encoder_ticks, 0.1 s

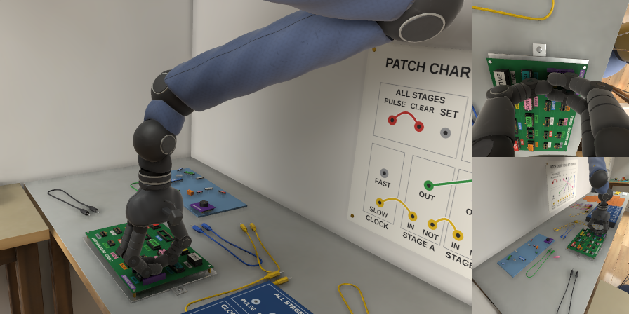R joints 72 66 -114 134 -64 -33 16, 388 -345 27, 0 0 -100, -73 69 0, 0, tips 0 -8 156, 15 5 158, -15 4 158. Torso joints 839. Camera -346 -635 507, 94 18 -30, 20 -98 4
2871,2799,752,3577,1320,1678,2227,0,0,-8,156,15,5,158,-15,4,158,839

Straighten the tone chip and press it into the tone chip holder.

2888,2796,740,3586,1311,1677,2243,0,0,-12,157,15,9,159,-15,9,159,838
